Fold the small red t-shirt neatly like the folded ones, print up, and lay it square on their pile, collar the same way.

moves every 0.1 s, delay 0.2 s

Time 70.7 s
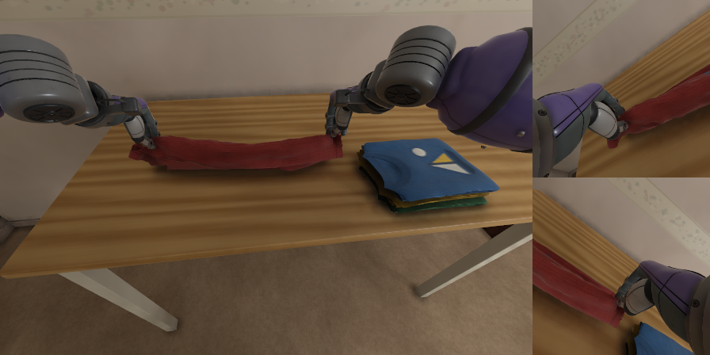C545 R539565354499599516490484598000t515548621i521557626m503554624r487550622e606528281 L438565344499599515510516402000t517457622i523441626m505442625r487447622e390507258 E494545

R499493509501500500500 L499493508
R500496505501500500500 L500496504501500500500
hold
hold
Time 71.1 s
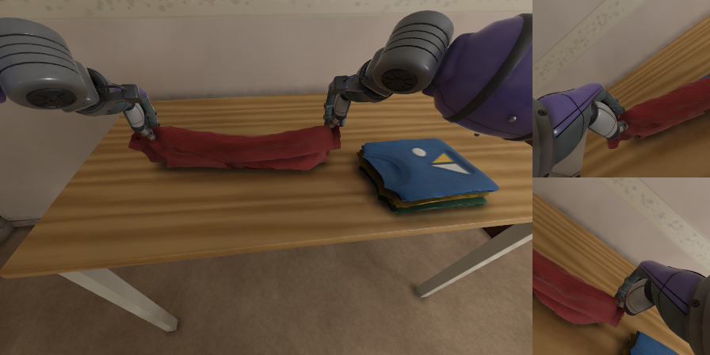C545 R539562357498599517490483598000t515548621i521557626m503554624r487550622e605527282 L438562348498598517510517402000t517457622i523441626m505442625r487447622e391505260 E494545

hold
hold
hold
hold
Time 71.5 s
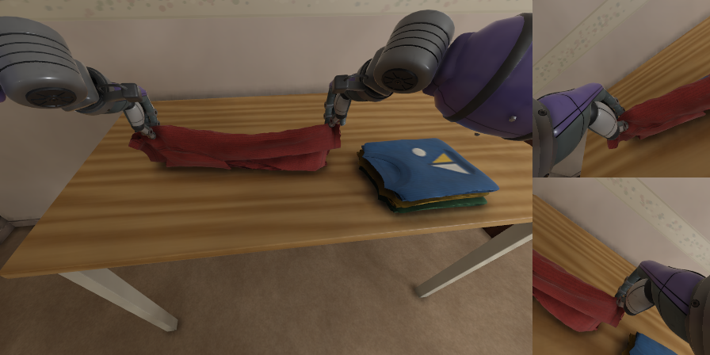C545 R539562357498598517490483598000t515548621i521557626m503554624r487550622e605527282 L438562348498598518510518402000t517457622i523441626m505442625r487447622e391505260 E494545

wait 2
L500499501
R499496502 L499496502
R499492505501500500500 L499492504501500500500
R499489506502500500500 L499489505
R500488506502500500500 L500488506502500500500
R500487507502500500500 L500487506
